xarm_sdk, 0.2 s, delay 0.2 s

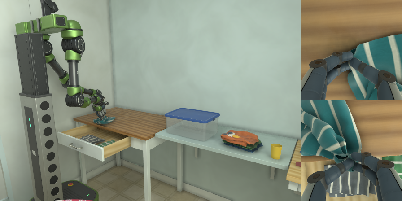R 427 -27 852, 33 3 -95, 1 -100 -3, 0, tips 0 -5 141, 12 7 144, -12 7 144. L 607 162 806, 7 -3 -100, -17 -98 2, 0, tips 0 5 141, 12 -6 144, -12 -9 145. Base. Camera -812 -1598 1400, 77 61 -20, 62 -79 -2
right.set_servo_cartesian([427.4, -26.6, 851.9, -178.3, -19.0, -0.1])
right.set_gripper_position(0)
right.move_thumb(0.0, -5.1, 140.7)
right.move_index(11.5, 7.1, 144.3)
right.move_middle(-11.5, 7.2, 144.2)
left.set_servo_cartesian([607.4, 162.2, 805.8, 179.1, -4.0, -9.8])
left.set_gripper_position(0)
left.move_thumb(0.0, 4.8, 140.6)
left.move_index(11.5, -6.3, 143.8)
left.move_middle(-11.5, -8.6, 144.5)
base.move(0.0, 0.0, 0.0)

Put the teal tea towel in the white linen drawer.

right.set_servo_cartesian([427.2, -26.8, 851.9, -178.3, -19.0, -0.1])
right.move_thumb(0.0, 9.9, 132.6)
right.move_index(11.5, -7.1, 137.5)
right.move_middle(-11.5, -6.7, 137.2)
left.set_servo_cartesian([607.3, 162.2, 824.1, 179.1, -3.9, -9.8])
left.set_gripper_position(2)
left.move_thumb(0.0, -10.1, 132.4)
left.move_index(11.5, 6.5, 137.6)
left.move_middle(-11.5, 6.0, 138.0)
base.move(0.0, 0.1, 0.0)
